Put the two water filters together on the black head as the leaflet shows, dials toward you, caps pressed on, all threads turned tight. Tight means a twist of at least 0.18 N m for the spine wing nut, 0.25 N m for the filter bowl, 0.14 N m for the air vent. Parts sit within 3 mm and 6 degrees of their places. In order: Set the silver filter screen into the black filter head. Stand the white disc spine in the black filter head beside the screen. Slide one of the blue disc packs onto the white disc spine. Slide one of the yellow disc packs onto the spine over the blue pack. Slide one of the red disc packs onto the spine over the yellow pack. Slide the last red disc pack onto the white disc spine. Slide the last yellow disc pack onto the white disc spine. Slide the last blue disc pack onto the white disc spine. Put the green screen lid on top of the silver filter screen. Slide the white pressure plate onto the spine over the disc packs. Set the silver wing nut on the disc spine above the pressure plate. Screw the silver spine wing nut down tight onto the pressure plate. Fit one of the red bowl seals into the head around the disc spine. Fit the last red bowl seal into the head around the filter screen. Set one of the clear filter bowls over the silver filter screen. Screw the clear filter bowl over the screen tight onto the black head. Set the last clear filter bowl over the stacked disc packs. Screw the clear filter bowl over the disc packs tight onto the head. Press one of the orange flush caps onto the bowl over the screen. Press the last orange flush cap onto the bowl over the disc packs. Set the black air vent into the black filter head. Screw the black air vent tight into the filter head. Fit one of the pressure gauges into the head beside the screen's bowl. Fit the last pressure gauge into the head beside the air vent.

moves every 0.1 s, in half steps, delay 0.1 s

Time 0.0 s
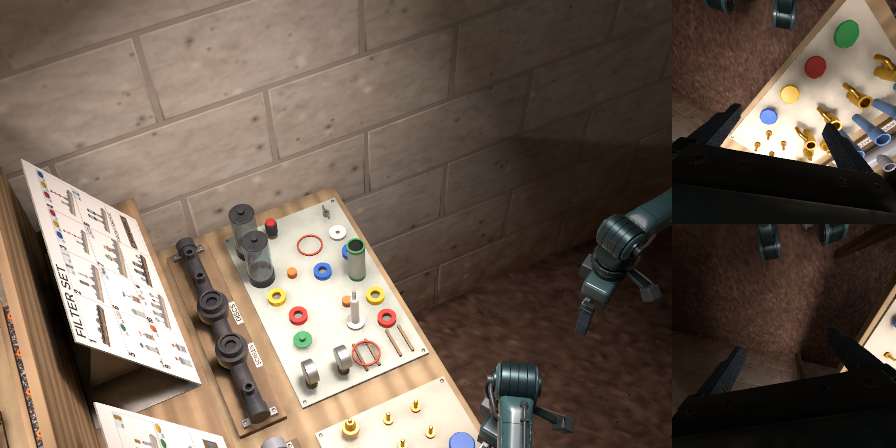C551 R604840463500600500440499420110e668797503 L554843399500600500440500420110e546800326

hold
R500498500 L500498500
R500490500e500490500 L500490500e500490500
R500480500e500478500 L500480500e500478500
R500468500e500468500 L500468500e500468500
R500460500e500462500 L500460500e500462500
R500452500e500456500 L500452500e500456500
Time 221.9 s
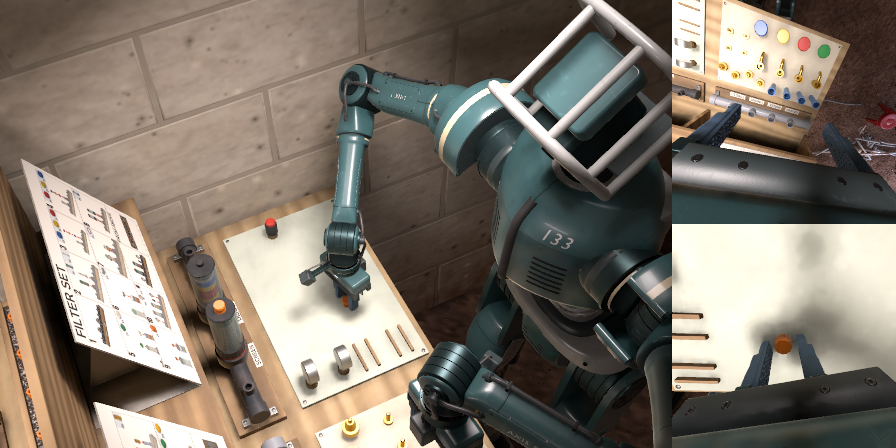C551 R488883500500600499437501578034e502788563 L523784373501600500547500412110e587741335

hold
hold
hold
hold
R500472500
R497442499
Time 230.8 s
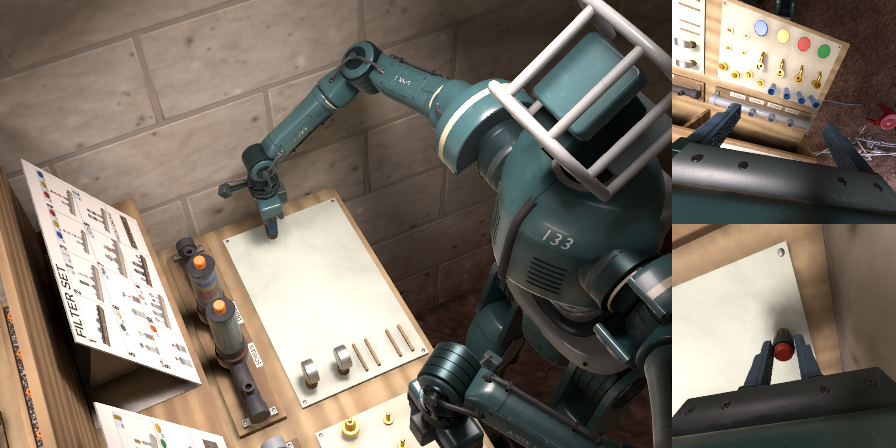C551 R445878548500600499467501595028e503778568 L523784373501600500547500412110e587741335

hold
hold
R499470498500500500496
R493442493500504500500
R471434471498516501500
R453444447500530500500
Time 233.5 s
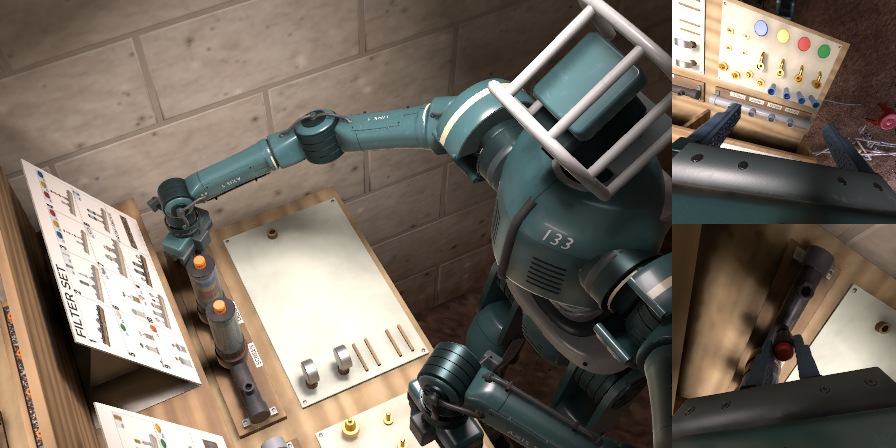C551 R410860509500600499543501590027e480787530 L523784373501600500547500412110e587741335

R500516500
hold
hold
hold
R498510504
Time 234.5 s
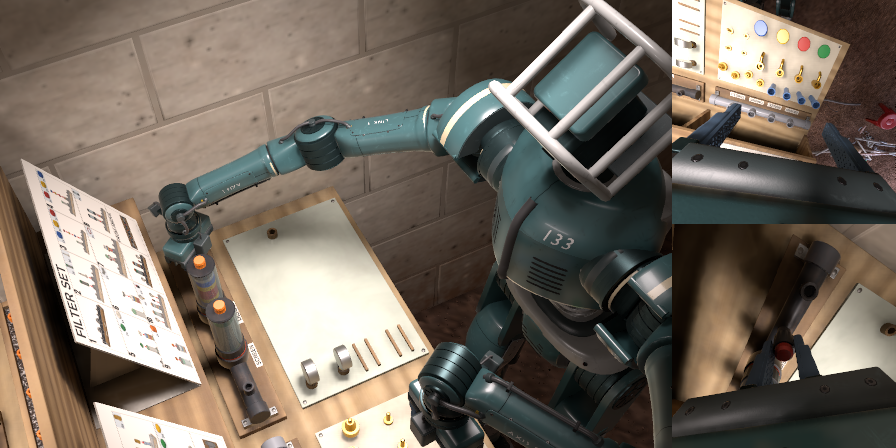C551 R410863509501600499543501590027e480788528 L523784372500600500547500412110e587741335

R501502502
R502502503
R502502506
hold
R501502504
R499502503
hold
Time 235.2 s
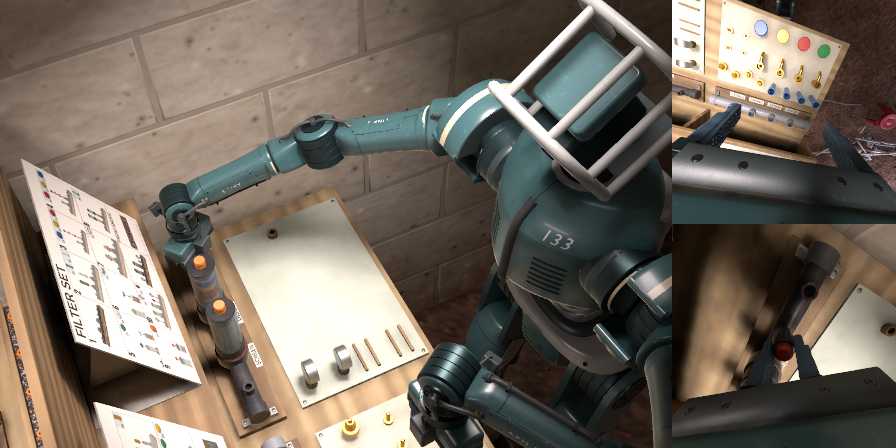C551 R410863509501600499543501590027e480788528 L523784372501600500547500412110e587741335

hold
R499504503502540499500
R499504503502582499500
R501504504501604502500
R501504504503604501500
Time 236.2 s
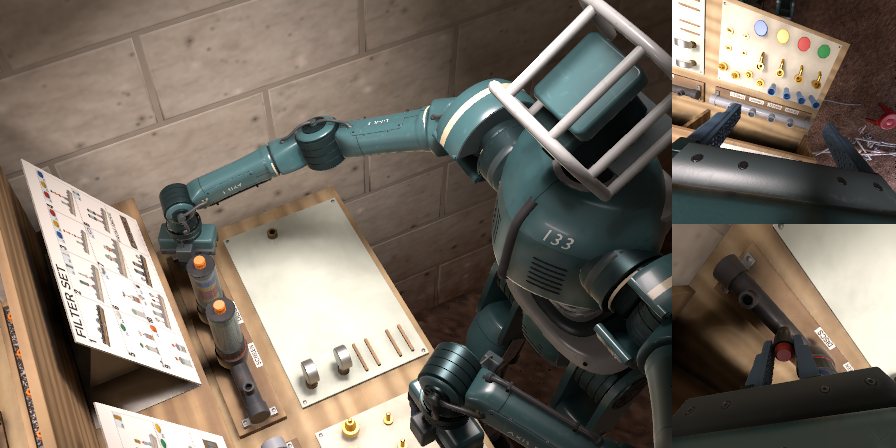C551 R410863509500600499599500485027e480788528 L523784372500600500547500412110e587741335

R501502504502526499510
R501502504500466500507
R498500501500418500500
R499498498500394500500
R501498497500390500500
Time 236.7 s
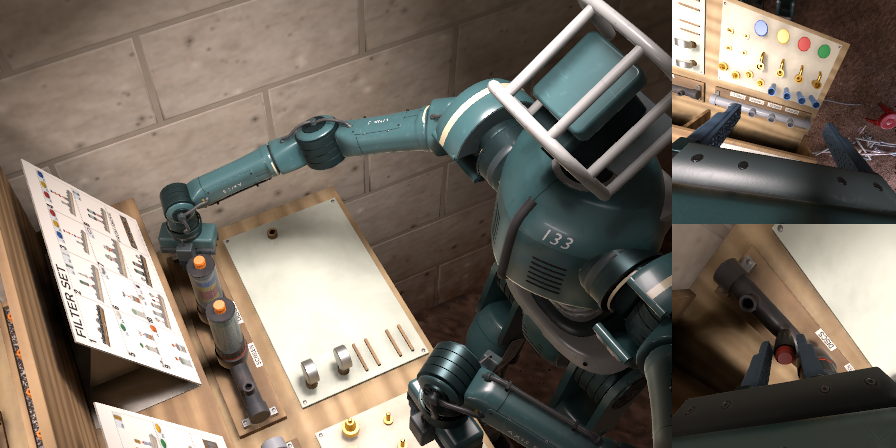C551 R410863510500600499600500502034e480788529 L523784373501600500547500412110e587741335

R500498500500388500500
R500498500500388500500
R500498500500388500500
R500500500500396500490
R500500500500430500500
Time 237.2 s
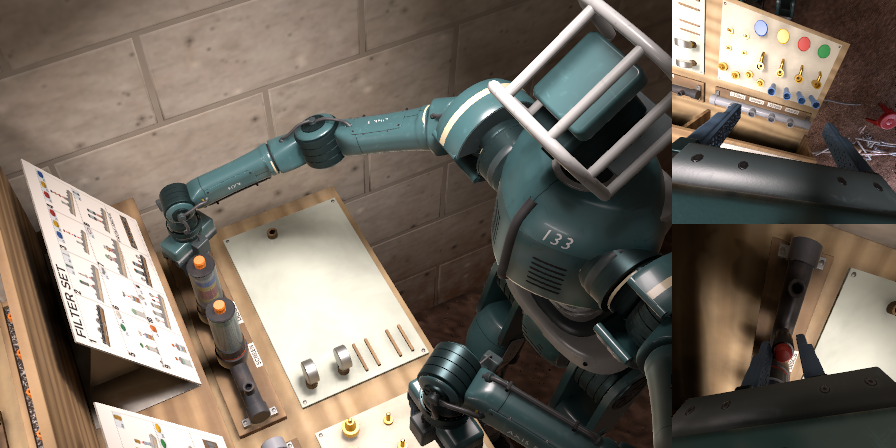C551 R410863509500600499553501585034e480788529 L523784373501600500547500412110e587741335

R500500500499474498500
R502500503499534498500
R502500503502582499500
R501500502502608499496
R501500502500614500500
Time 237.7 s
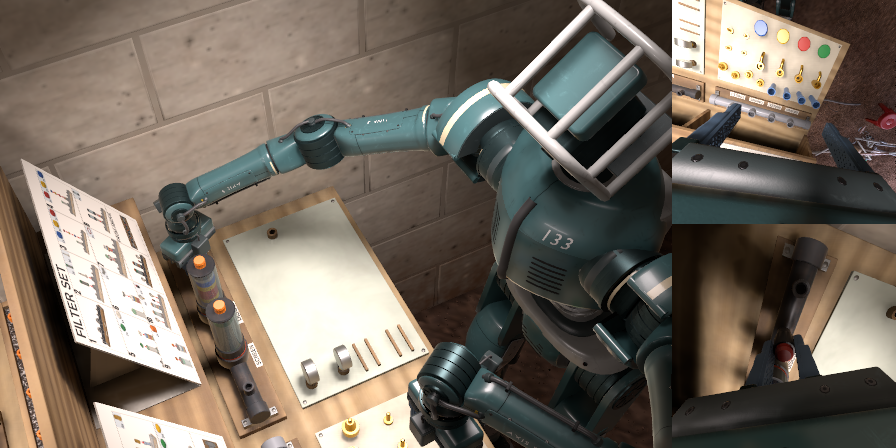C551 R409863509500600499566501576027e480787528 L523784373501600500547500412110e587741335

R501500502502612499500
R501500502502612499500
R501500502502612499500
R501500502502604499500
R499500503500570500500
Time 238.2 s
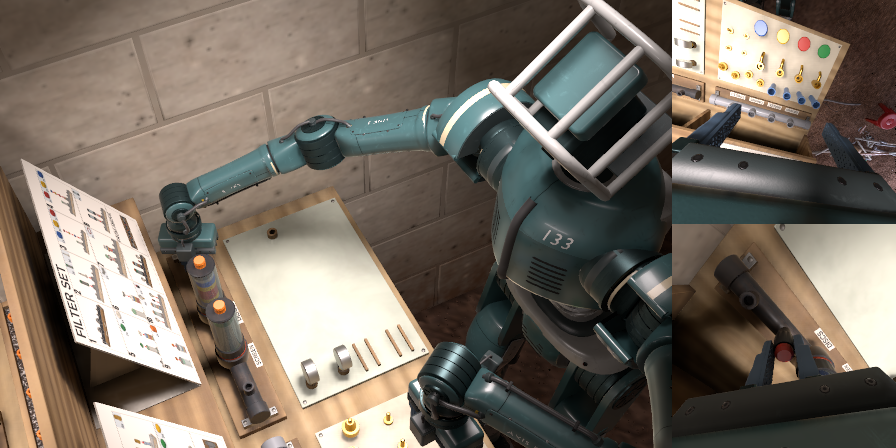C551 R410863509500600499599499486027e480788528 L523784373500600500547500412110e587741335

R498500501500526500510
R498500501502466499508
R499500498500418500500
R501500497500392500500
R502500499500388500500
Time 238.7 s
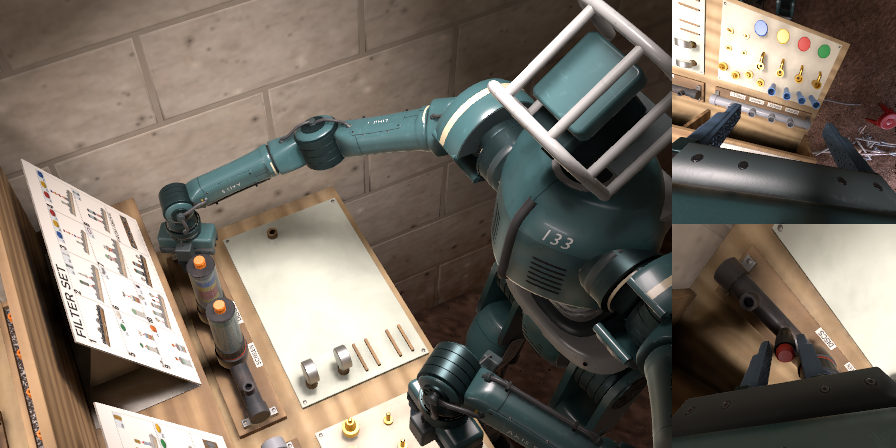C551 R409863509500600499600500502035e480788528 L523784373501600500547500412110e587741335

R500500500500388500500
R500500500500388500500
R500500500500390500500
R500500500499396498489
R500500500499430498500
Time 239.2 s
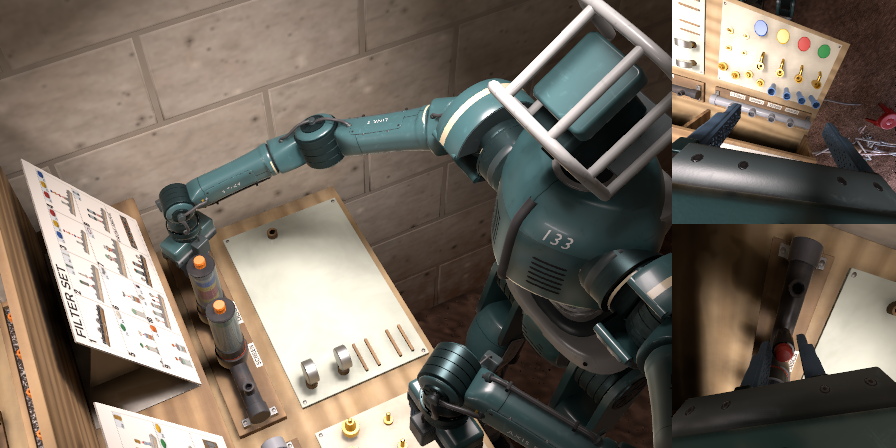C551 R410863509500600499554500584035e480787528 L523784373501600500547500412110e587741335

R500500500500474500500
R502500503500534500500
R502500503500582500500
R501500502502608499496
R501500502502614499500
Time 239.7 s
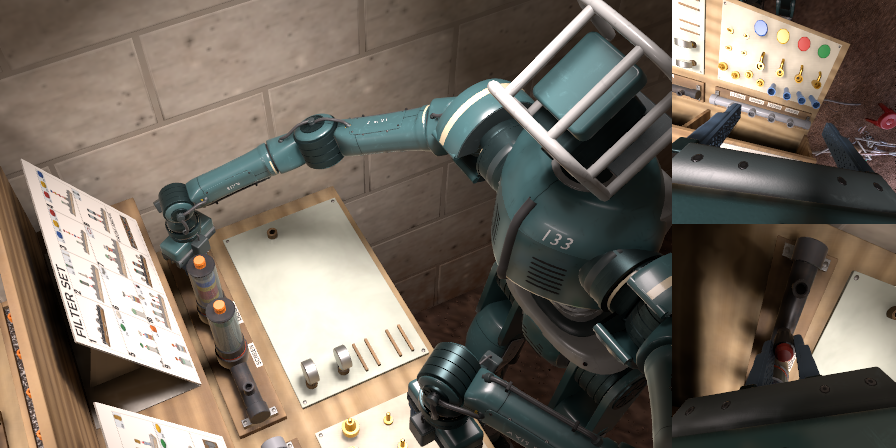C551 R409863509500600499565501576027e480787528 L523784372501600500547500412110e587741335

R501500502502614499500
R501500502502612499500
R501500502502612499500
R501500502502606499500
R499500503502572499500
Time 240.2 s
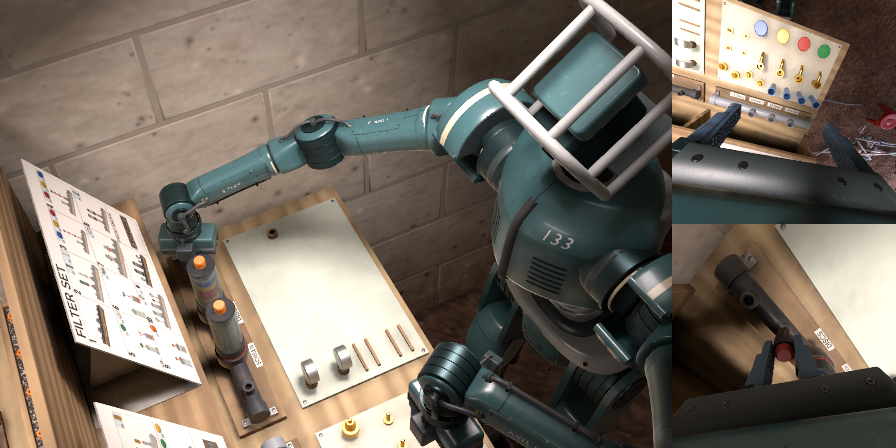C551 R410863509500600499599499486027e480788528 L523784373500600500547500412110e587741335

R498500501502526499510
R498500501500466500507
R498500501500416500500
R500500500500392500500
R502500499500390500500
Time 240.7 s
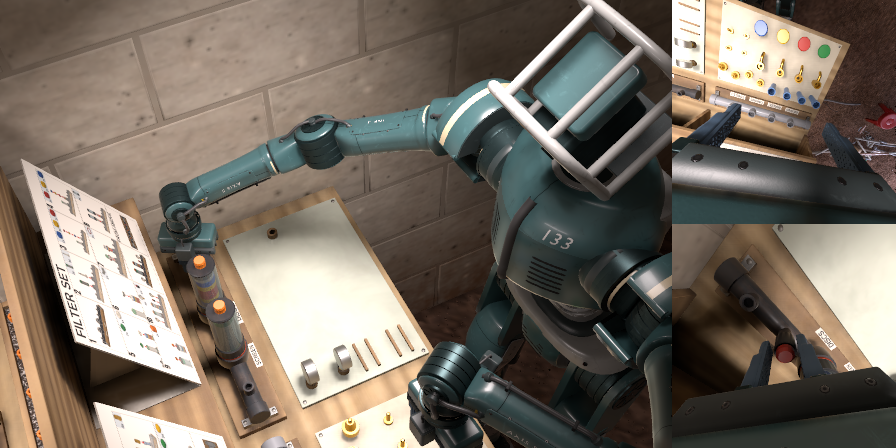C551 R409863510500600499600500502034e480788528 L523784373501600500547500412110e587741335

R502500499500390500500
R500500500500388500500
R500500500500388500500
R500500500500396500490
R500500500500428500500
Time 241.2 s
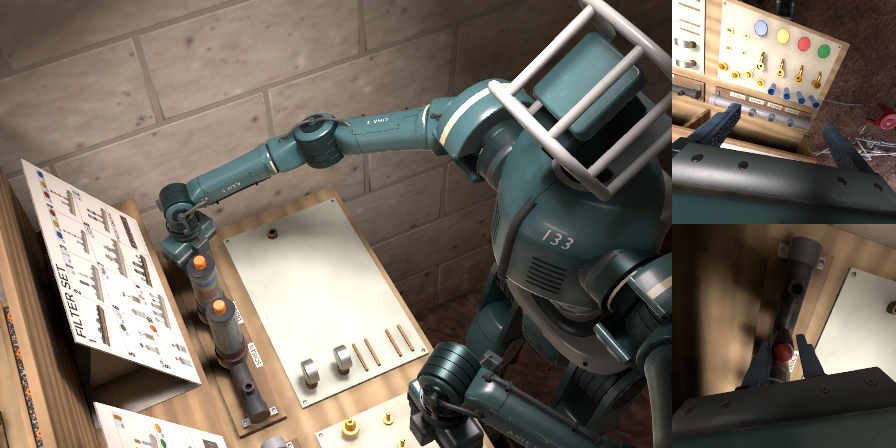C551 R410863509500600499553501585034e480787528 L523784373501600500547500412110e587741335

R500500500500474500500
R502500503500536500500
R501500502500584500500
R501500502502608499496
R501500502502612499500
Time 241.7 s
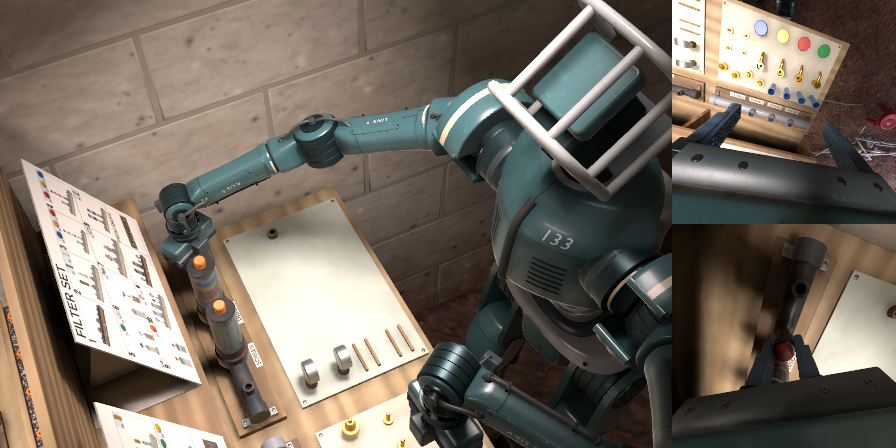C551 R409863509500600499566501575027e480787529 L523784372501600500547500412110e587741335

R501500502500612500500
R501500502500610500500
R501500502502610499500
R501500502502606499500
R499500503500572500500
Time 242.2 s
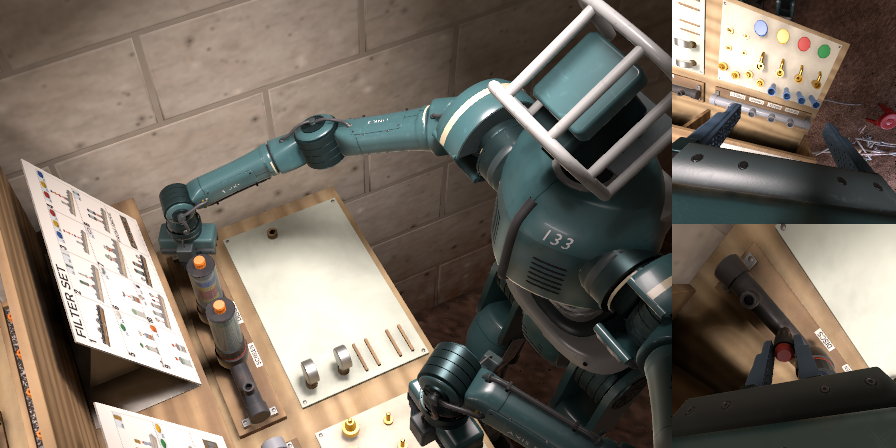C551 R410863509500600499599500486027e480788528 L523784373501600500547500412110e587741335

R499500503500532500500
R498500501500510500500
hold
hold
R498500501500454500510
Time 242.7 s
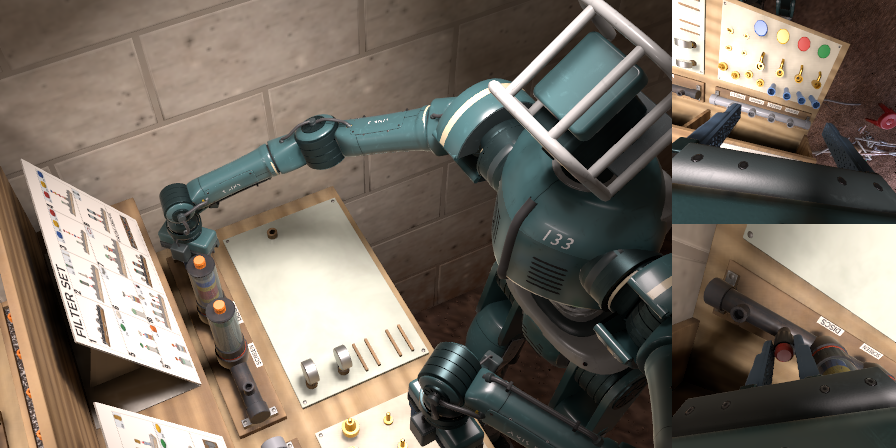C551 R410863509500600499593499462027e480788528 L523784373500600500547500412110e587741335

R499500503500410500507
R500500500499388498500
R501500497499388498500
R501500497500388500500
R500500500500388500500
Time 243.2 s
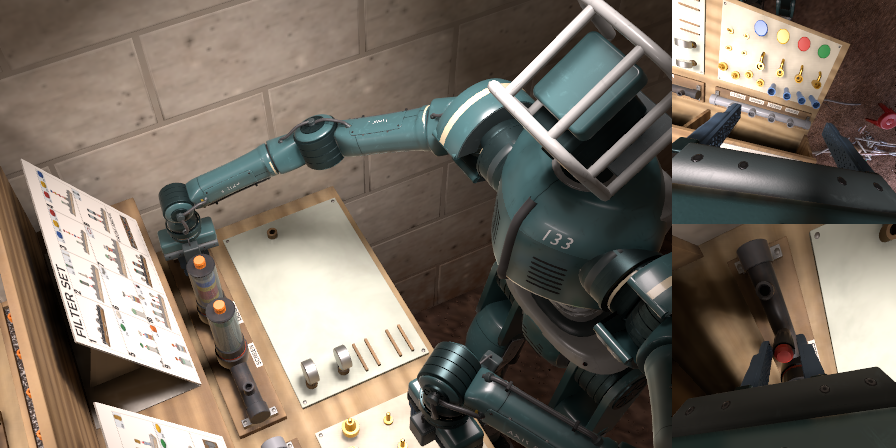C551 R410863509501600499591500540034e480787528 L523784373501600500547500412110e587741335

R500500500498390501500
R500500500498396501489
R500500500500428500500
R501500502502474499500
R501500502500536500500
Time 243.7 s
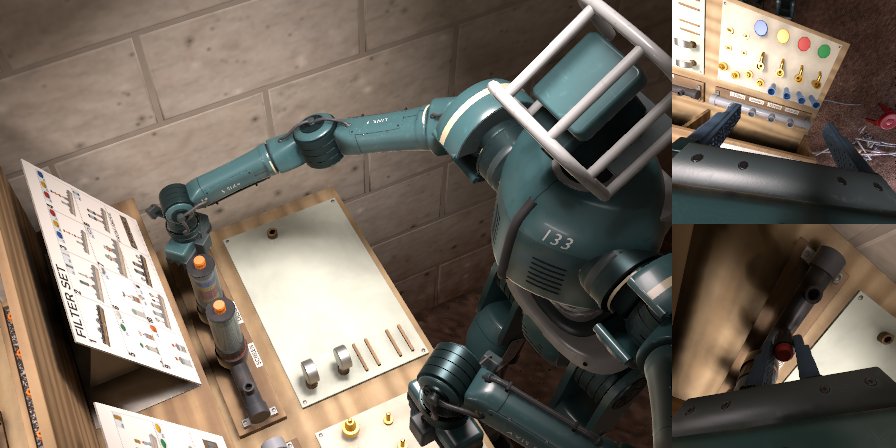C551 R409863509500600499534501594027e480787528 L523784372501600500547500412110e587741335

R501500502500584500500
R499500503502606499500
R499500503502612499500
R499500503502614499500
R499500503502614499500
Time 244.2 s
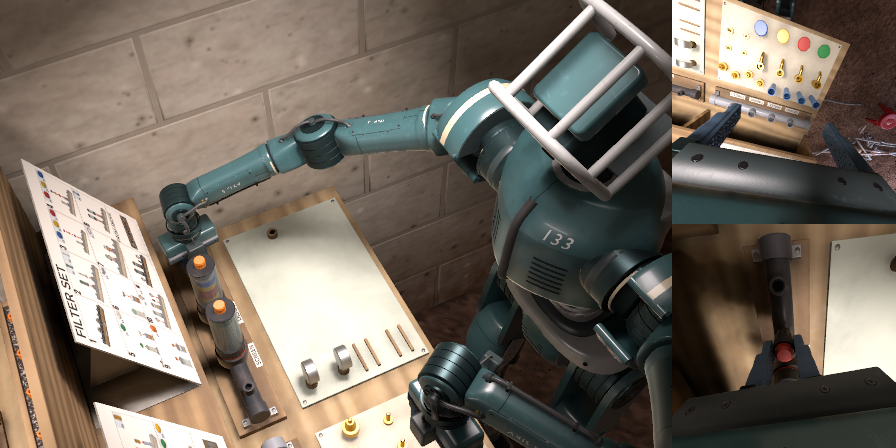C551 R410863509500600499590500544027e480787528 L523784372500600500547500412110e587741335

R499500503502612499500
R499500503502604499500
R499500503502572499500
R499500503502526499510
R499500503500466500507
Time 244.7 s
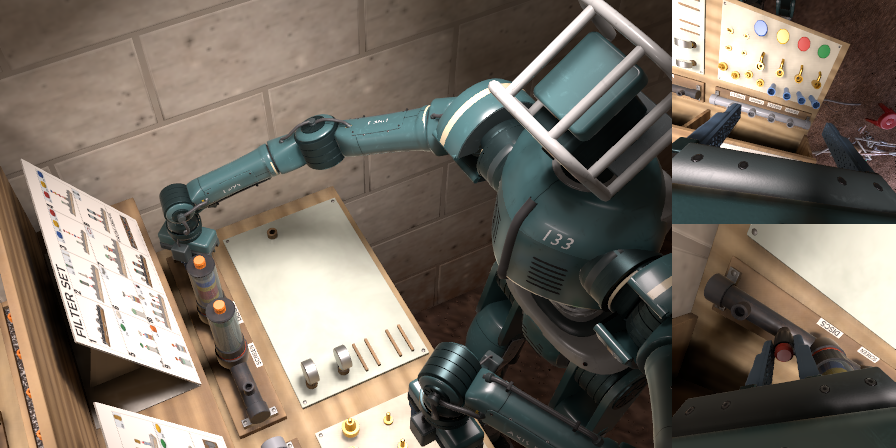C551 R410863509500600499594499465027e480788528 L523784372500600500547500412110e587741335

R499500503500416500500
R499500503500392500500
R499500503500386500500
R500500500500388500500
R499500498500390500500
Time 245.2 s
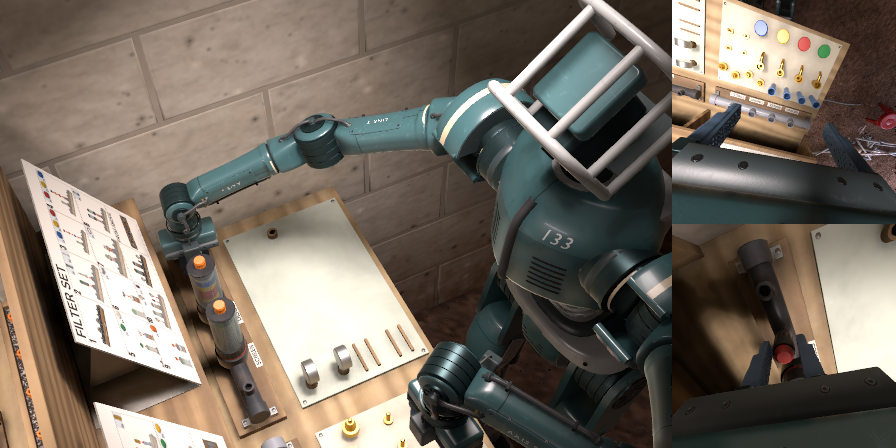C551 R410863510500600499591500541034e480787528 L523784373501600500547500412110e587741335

R501500497500390500500
R502500499500396500490
R500500500500430500500
R498500501500474500500
R499500503500534500500
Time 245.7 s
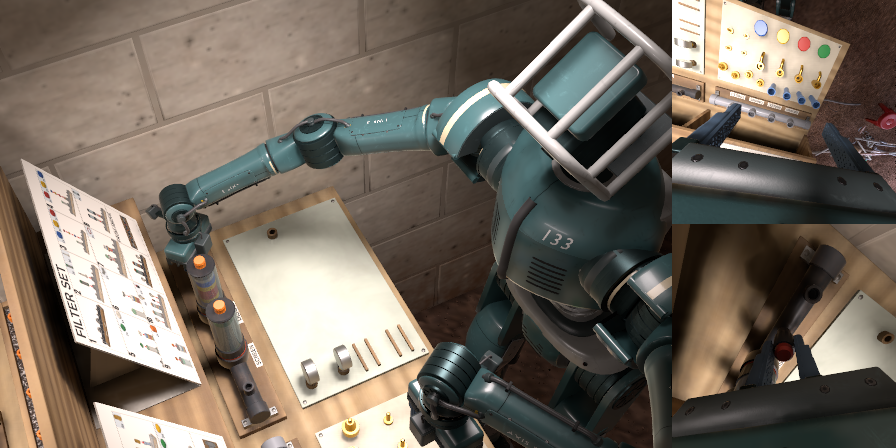C551 R410863509501600499535501594027e479787528 L523784372501600500547500412110e587741335

R499500503500582500500
R499500503502608499496
R499500503502612499500
R499500503500612500500
R499500503502614499500
